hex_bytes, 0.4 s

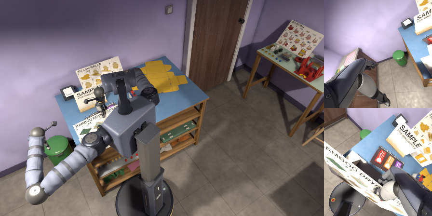R -437 1301 1109, 28 87 -42, -56 50 66, 0, tips 15 38 124, 20 50 125, 3 50 125, -13 49 122, -27 47 109. L -717 1174 789, 0 100 0, 78 0 -63, 96, tips 15 12 123, 21 -106 124, 4 -106 125, -13 -107 122, -28 -104 102. Base. Camera 2397, 0 74 67, 100 0 0

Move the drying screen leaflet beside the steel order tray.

7E985A899800800800FFF800800800800800800800800800800800800800800800800800800800800800000800800800800800800800800800800800800800800800800800800
